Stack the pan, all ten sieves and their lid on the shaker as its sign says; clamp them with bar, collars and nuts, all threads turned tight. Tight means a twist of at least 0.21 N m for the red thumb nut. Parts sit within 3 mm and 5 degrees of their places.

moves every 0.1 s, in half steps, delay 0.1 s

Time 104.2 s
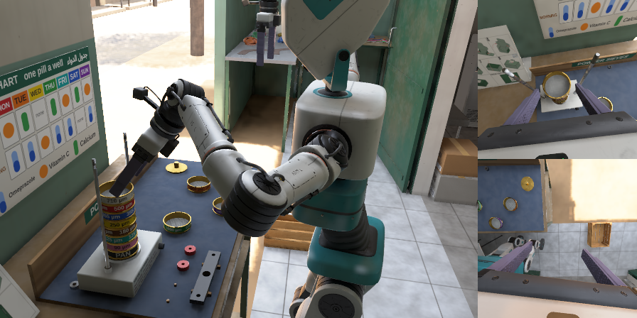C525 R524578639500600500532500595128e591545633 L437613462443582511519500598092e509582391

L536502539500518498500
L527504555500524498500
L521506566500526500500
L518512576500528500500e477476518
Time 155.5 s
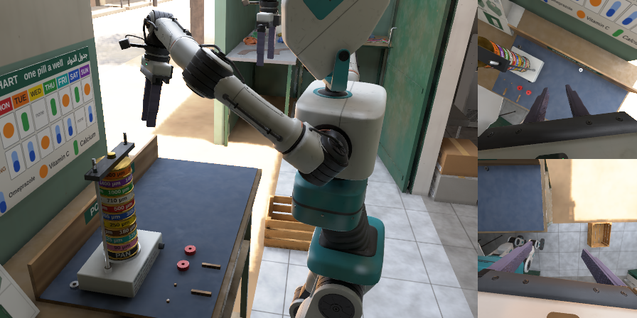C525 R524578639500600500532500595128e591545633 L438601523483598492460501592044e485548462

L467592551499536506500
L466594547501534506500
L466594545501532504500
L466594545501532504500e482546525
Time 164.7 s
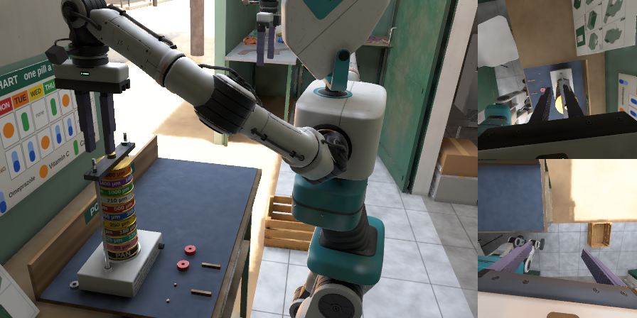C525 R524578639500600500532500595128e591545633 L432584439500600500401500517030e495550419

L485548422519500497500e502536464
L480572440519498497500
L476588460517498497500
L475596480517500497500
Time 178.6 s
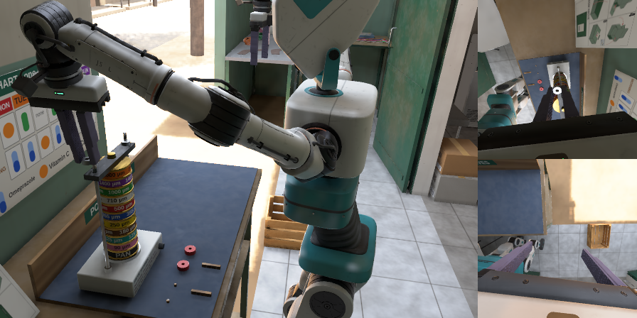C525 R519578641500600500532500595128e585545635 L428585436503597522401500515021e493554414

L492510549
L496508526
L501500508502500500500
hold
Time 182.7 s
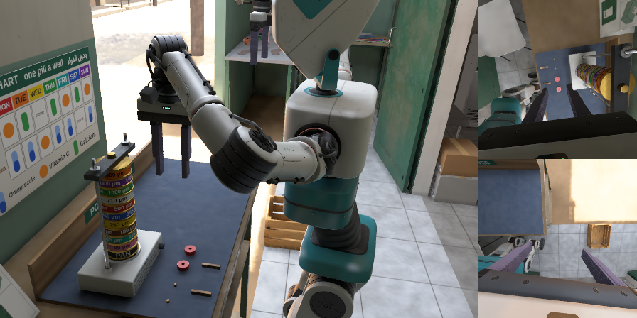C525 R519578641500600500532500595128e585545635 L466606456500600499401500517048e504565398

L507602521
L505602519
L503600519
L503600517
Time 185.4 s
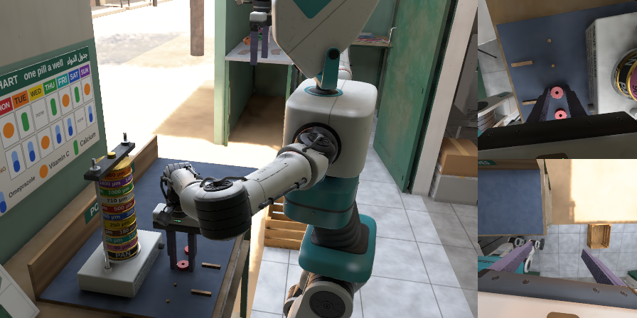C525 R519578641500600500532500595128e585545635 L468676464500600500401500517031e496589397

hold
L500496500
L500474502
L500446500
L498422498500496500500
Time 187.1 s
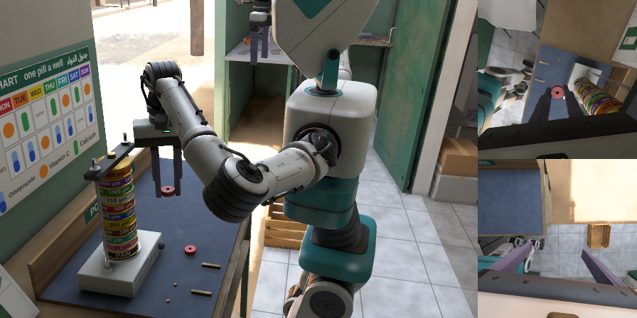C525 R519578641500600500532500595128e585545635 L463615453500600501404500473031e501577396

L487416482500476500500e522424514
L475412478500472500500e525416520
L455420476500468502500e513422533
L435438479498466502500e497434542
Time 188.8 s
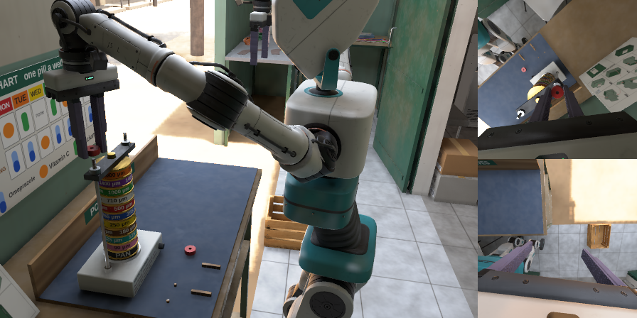C525 R519578641500600500532500595128e585545635 L427587444500600500436500423031e492549420

hold
L502508500
L502516500
L500516500
L500514500
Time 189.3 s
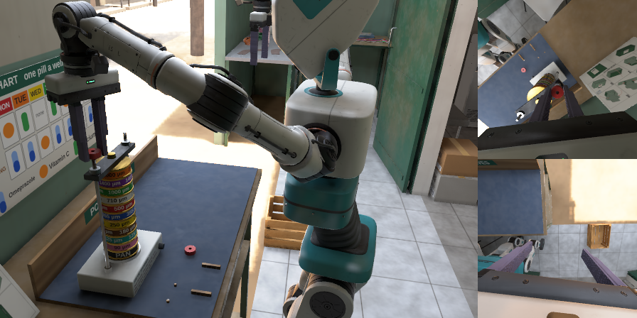C525 R519578641500600500532500595128e585545635 L427589444500600500436500423031e492549419

hold
hold
hold
L500508500
L500516500
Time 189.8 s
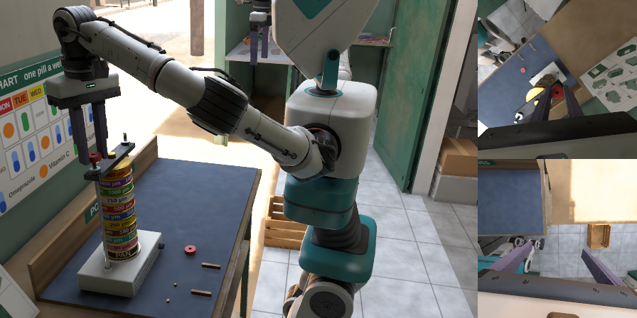C525 R518578641500600500532500595128e585545635 L427591444500600500436500423031e492550418

L500516500
L500512500
hold
hold
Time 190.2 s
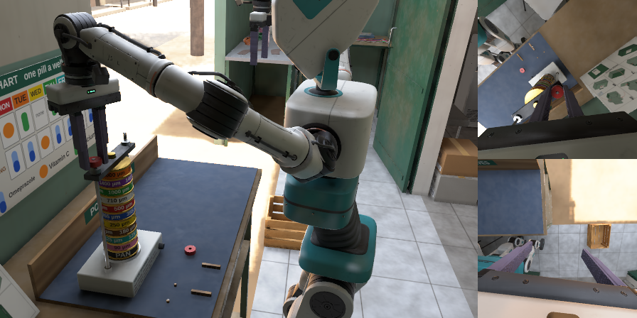C525 R518578641500600500532500595128e585545635 L427593444500600500436500423031e492552417

L502504502500534500500e502498498
L502504502500572500500
L502504502500598500500
L502504502500612500500e495510495
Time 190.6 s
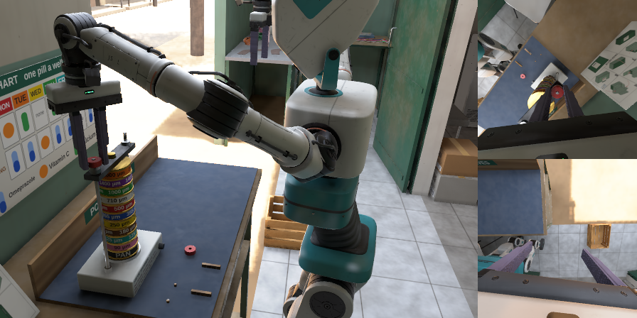C525 R518578641500600500532500595128e585545635 L427593444500600500424500435031e492552416

L502504502500618500500
L502504502500620500500
L502504502500620500500e496510497
L502504502500620500500
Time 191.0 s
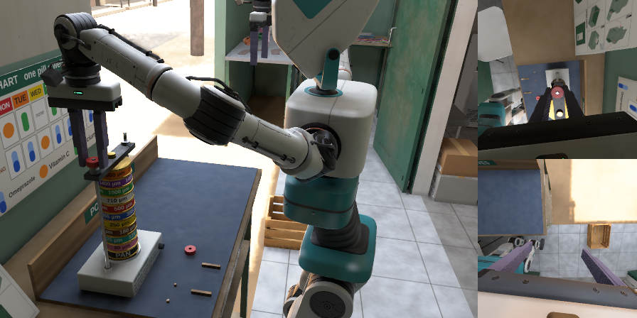C525 R518578641500600500532500595128e585545635 L427593444500600500401500511031e491554416

L502504502500620500500
L504504503500620498500e496508497
L504504501500620498500
L504504501500620500500
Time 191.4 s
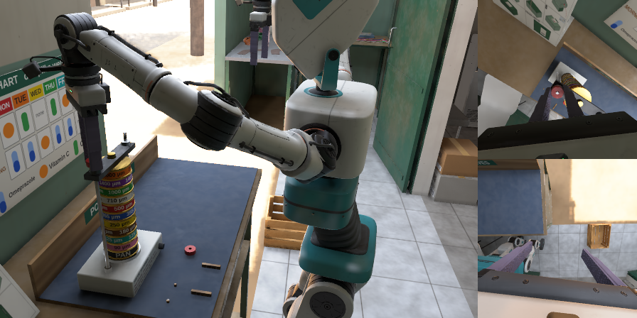C525 R518578641500600500532500595128e585545635 L427594444499600500446500584031e490556415

L504504501500620500500e496506497
L504504501498620498500
L504504501498620498500
L502504500500620500500e496508497
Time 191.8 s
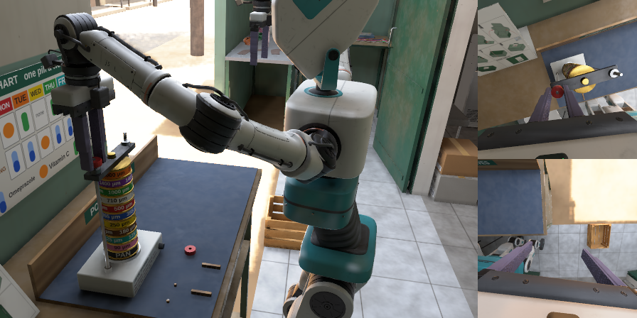C525 R519578641500600500532500595128e585545635 L427594444499600500542500591031e489557415

L502504500500620500500
L502504500498620500500e500502498
L502504500498620500500e504494499
L502504500500620500500
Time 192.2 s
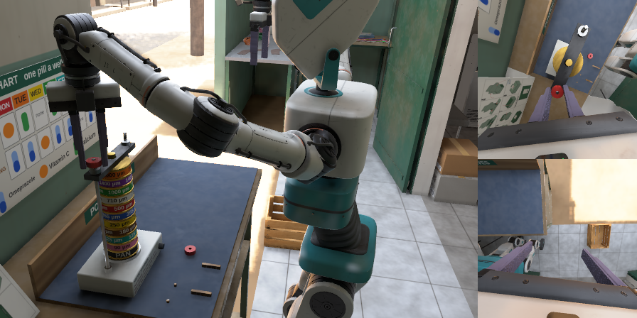C525 R519578641500600500532500595128e585545635 L427594444500600500597500525031e489558415

L502504500500620500500e500504498
L502504500500620500500
L502504500500620500500e500502498
L502504500500620500500e505494497
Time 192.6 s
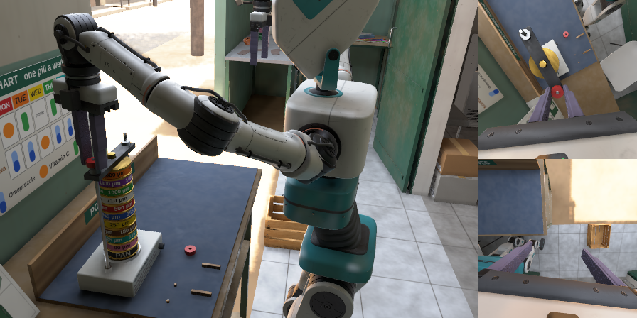C525 R519578641500600500532500595128e585545635 L427594444500600500581500441031e488559415

L502504500500620500500
L502504500500616500500
L502504500500594500500e498504498
L502504500500566500500
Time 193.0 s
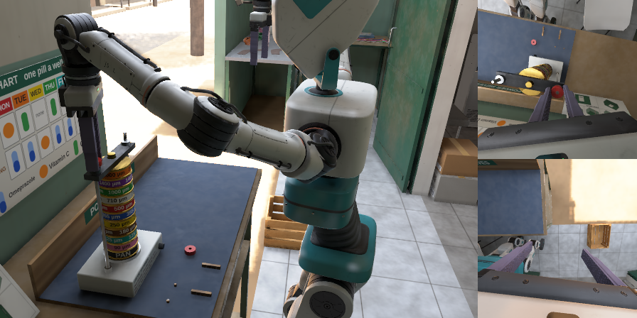C525 R518578641500600500532500595128e585545635 L427594444500600500506500400031e488559415

L502504500500534500500
L502504500500512498500
hold
hold
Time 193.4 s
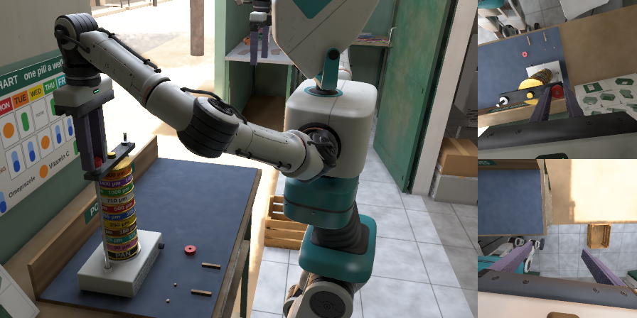C525 R519578641500600500532500595128e585545635 L427594444500600500476500403031e488559415

L502504500500500500511
hold
hold
hold
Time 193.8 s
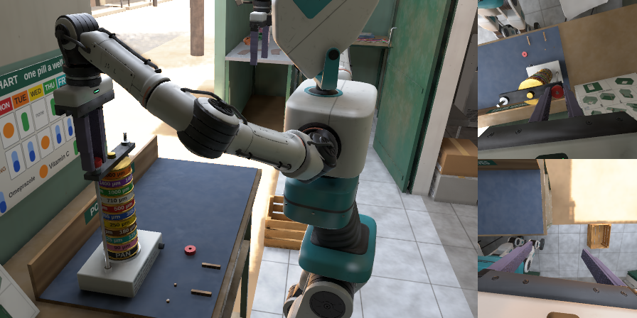C525 R519578641500600500532500595128e585545635 L427594444499600500476500403031e489559414

hold
hold
L500500500500496500500
L500500500500466500500
L500500500500432500500
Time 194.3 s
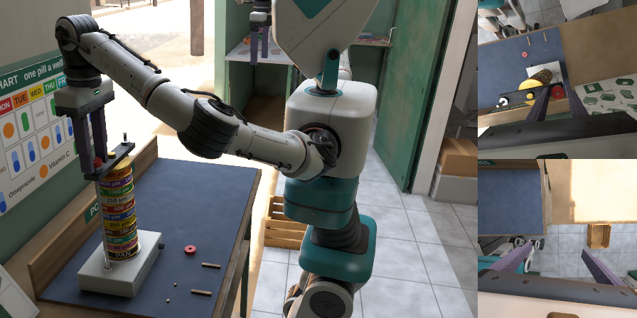C525 R519578641500600500532500595128e585545635 L427594444500600500477500403042e489559414

L500500500500404498500e503490505
L500500500500388498500
L500498502500382500500
L498500500500382500500e504492501
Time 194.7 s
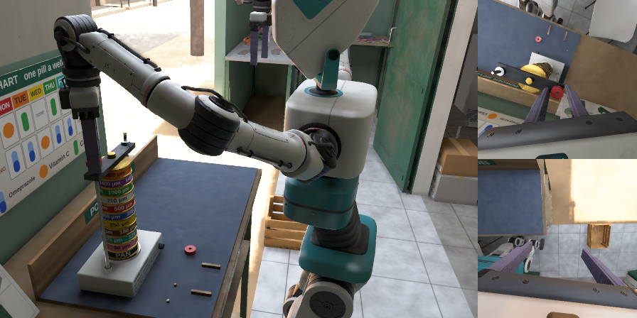C525 R519578641500600500532500595128e585545635 L427594444500600500531500405042e489558415

L498500500500382500500
L500500500500382500500
L502500500500382500500e506490501
L500500500500380500500
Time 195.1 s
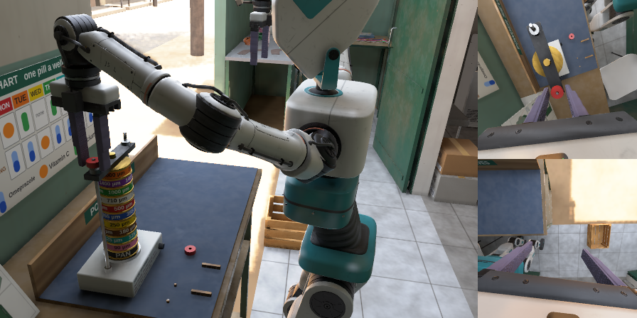C525 R519578641500600500532500595128e585545635 L427594444500600500593500464042e490557415

L500500500500380500500
L500500500500382500500e506490503
L500500500500382500500
L500498500500380500500e503488505
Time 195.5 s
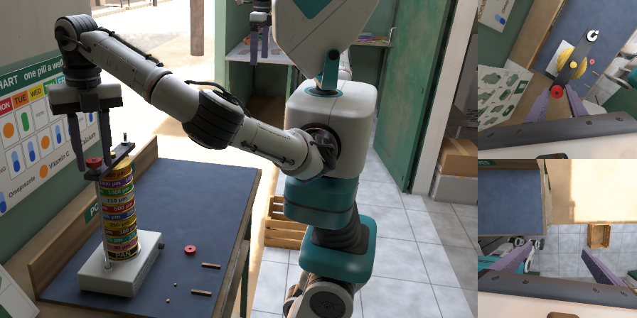C525 R518578641500600500532500595128e585545635 L427594444500600500580500560042e491555415

L500500500500380500500
L500500500500382500500e506488503
L500502500500382500500
L500500500500380500500
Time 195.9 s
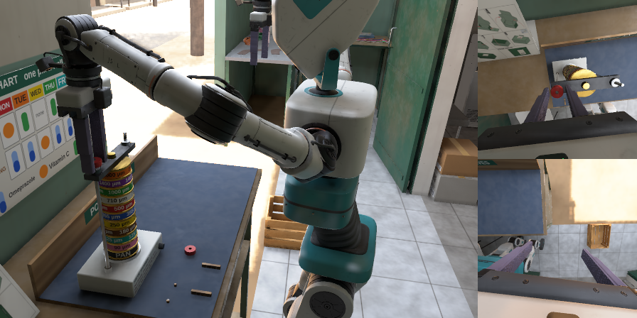C525 R518578641500600500532500595128e585545635 L427594444500600500504500600042e492553416

L500500500502380500500
L500500500502382500500
L500500500500382500500
L500500500500382500500
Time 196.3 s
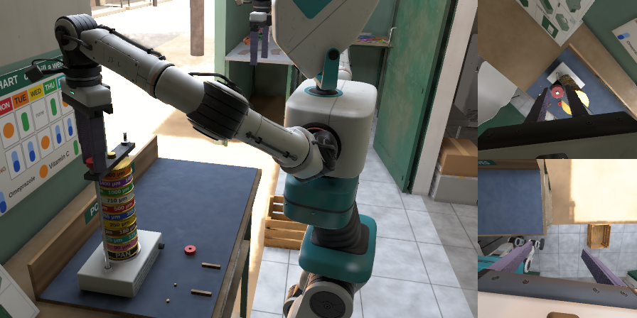C525 R519578641500600500532500595128e585545635 L427594444500600500424500565042e493552416

L500500500500380500500
L500500500500380500500
L500500500500382500500
L500500500500386500500e498506498
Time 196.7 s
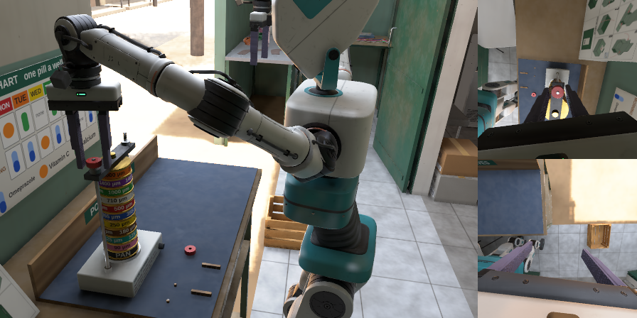C525 R519578641500600500532500595128e585545635 L427594444500600500402500482042e493551417

L500500500500408500500
L500500498500436500500
L500500500500466500500
hold
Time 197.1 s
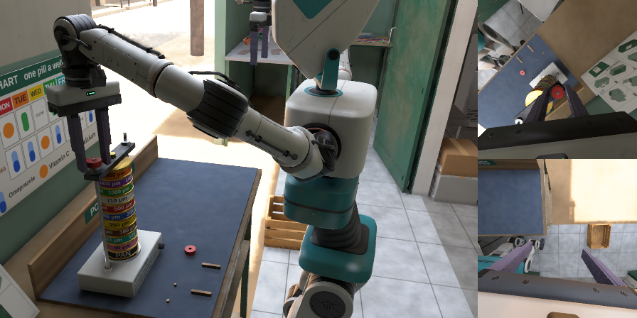C525 R518578641500600500532500595128e585545635 L427594444500600500432500427042e492551417

hold
hold
L500500500500500502460
L500500500500500500460
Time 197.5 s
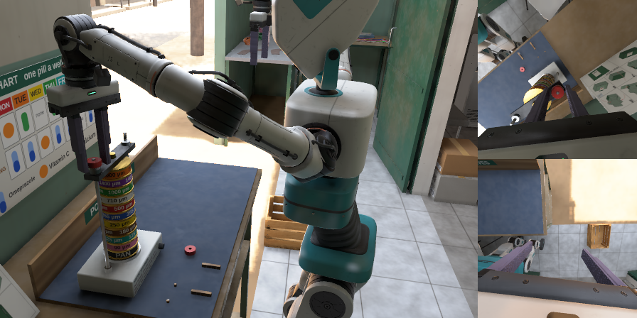C525 R519578641500600500532500595128e585545635 L427594444500600500439500421042e492551417

L500500500500500500460
L500500500
L502500500500502500490
L502500500500502500490
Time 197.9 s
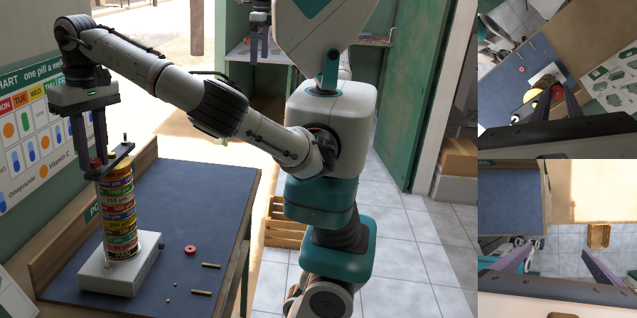C525 R518578641500600500532500595128e585545635 L427594444500600500439500421031e493551417

L502500500500518500490
L502500500500552500500
L502500500500584500500e498506498
L502500502500606500500
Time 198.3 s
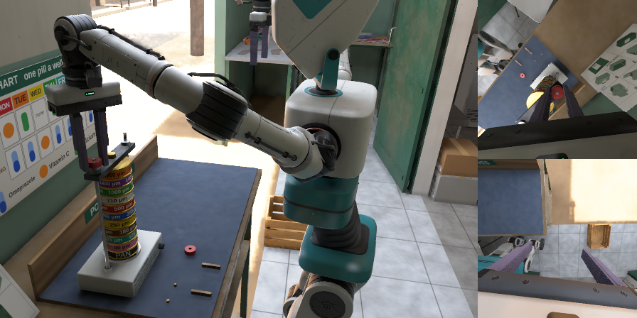C525 R518578641500600500532500595128e585545635 L427594444500600500426500433031e492552416

L502500502500616500500
L502500502500620500500e497508495
L502500500500622500500
L502500500500620500500
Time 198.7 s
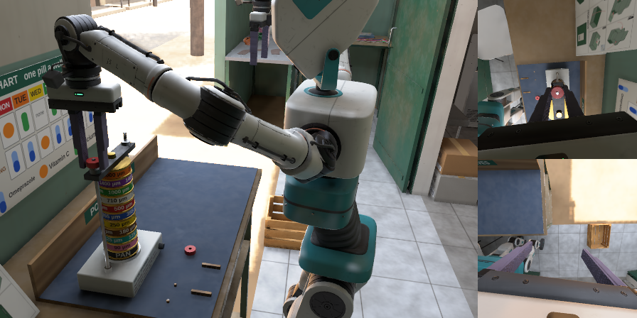C525 R518578641500600500532500595128e585545635 L427594444500600500402500520031e491554416

L502500500500620500500e494506499
L502500502500620500500
L502500500500620500500
L502500500500620498500e496508499
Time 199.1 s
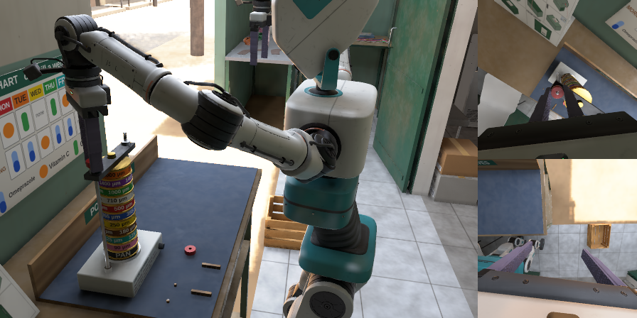C525 R518578641500600500532500595128e585545635 L427594444499600500454500589031e490556415

L502500500500620498500
L502500500500620500500
L502500500500620500500e496506499
L502500500500618500500
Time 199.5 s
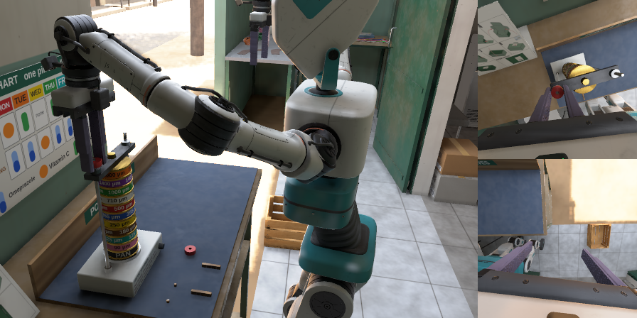C525 R518578641500600500532500595128e585545635 L427594444500600500531500595031e489558415

L502500500500618500500
L502500500500620500500e498504500
L502500500500620500500e504494501
L502500500500618500500e504492501
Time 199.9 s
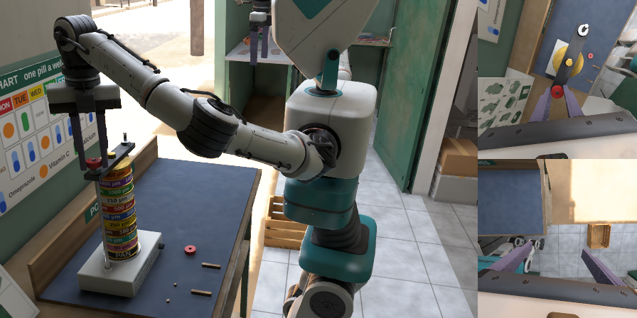C525 R518578641500600500532500595128e585545635 L427594444500600500597500525031e488559415

L502500500500618500500
L502500500500620500500e500504498
L502500500500620500500
L502500500500620500500e502498498
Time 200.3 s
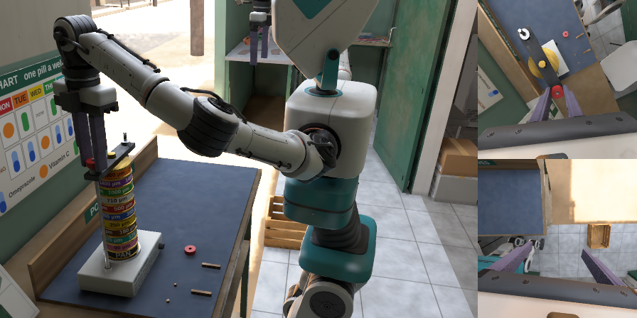C525 R518578641500600500532500595128e585545635 L427594444500600500580500440031e489559415

L502500500500620500500e504494499
L502500500500618500500
L502500500500604500500
L502500500500580500500e500502500
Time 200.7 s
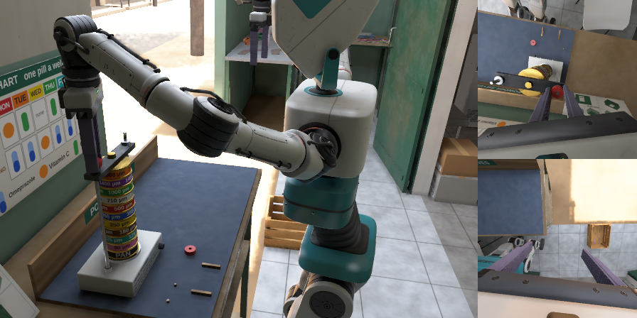C525 R518578641500600500532500595128e585545635 L427595444500600500505500400031e489559415

L502500500500548500500
L502500500500520500500
hold
hold
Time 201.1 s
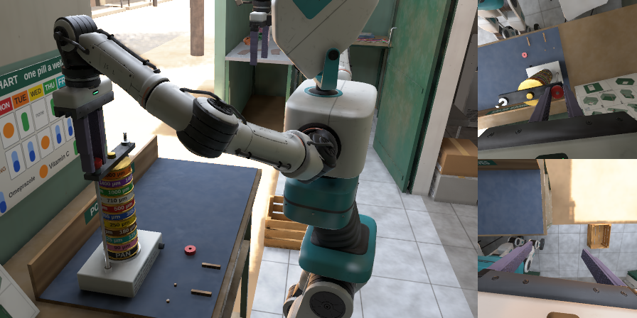C525 R518578641500600500532500595128e585545635 L427595444500600500475500403031e488559415

L502500500500500500511
hold
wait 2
L500500500500492500500
L498500500500464500500
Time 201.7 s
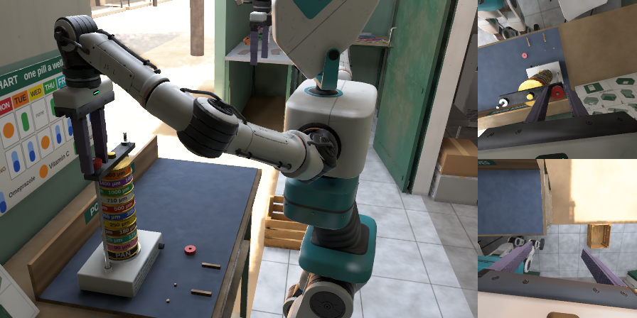C525 R519578641500600500532500595128e585545635 L427595444500600500474500403042e488559415

L498500502500430500500
L500500502500402502500e506492499
L500500500500388502500
L500500500500382500500
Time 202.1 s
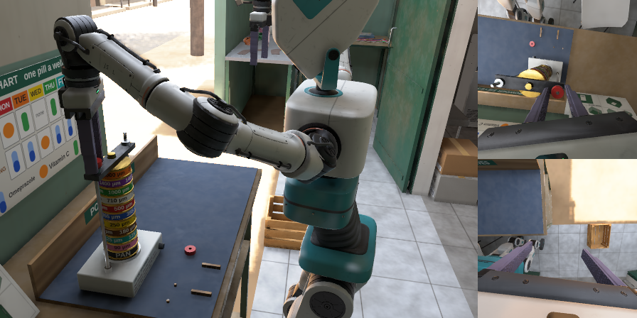C525 R518578641500600500532500595128e585545635 L427595444500600500521500402042e489558415

L500500500500382500500e504492501
L500500500500382500500
L502500500500380500500e506490501
L500500500502380500500
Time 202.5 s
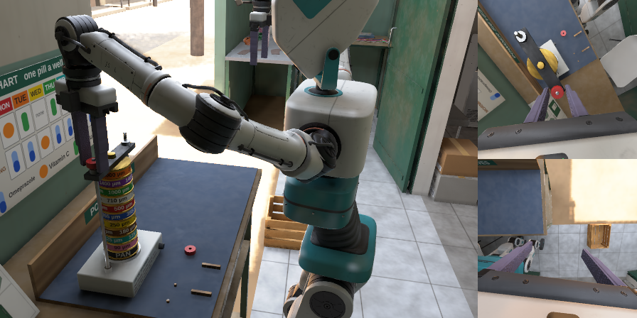C525 R518578641500600500532500595128e585545635 L427594444500600500589500454042e490557415

L500500500500382500500e506490503
L500500498500382500500
L500498500500380500500
L500500500500380500500e506490503
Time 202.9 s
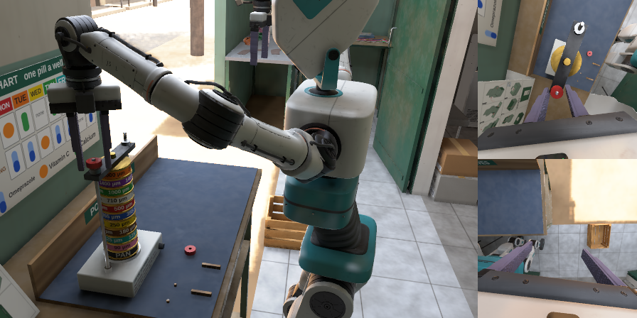C525 R519578641500600500532500595128e585545635 L427595444500600500591500541042e491555415

L500502500500382500500
L500500500500382500500e506488503
L500500500500380500500
L500498500502380500500e508488503
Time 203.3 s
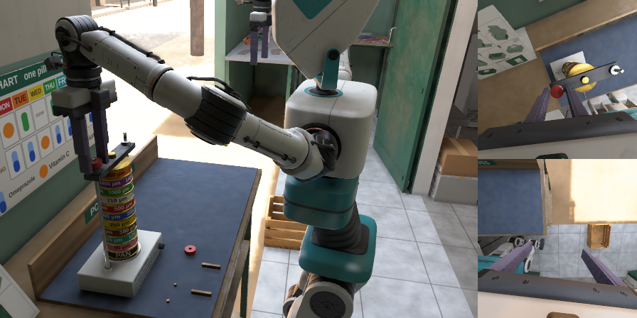C525 R519578641500600500532500595128e585545635 L427595444500600499525501597042e492553416

L500500500502382500500
L500500500500382500500
L500500500500382500500
L500500500500382500500e498504498
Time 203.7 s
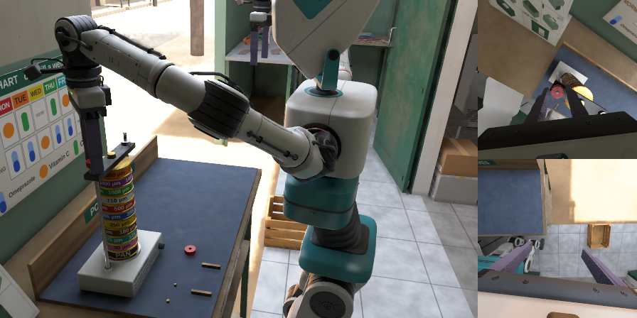C525 R519578641500600500532500595128e585545635 L427595444500600500450500586042e493551416

L500500500500380500500
L500500500500380500500
L500500500500382500500
L500500500502382500500e499506496
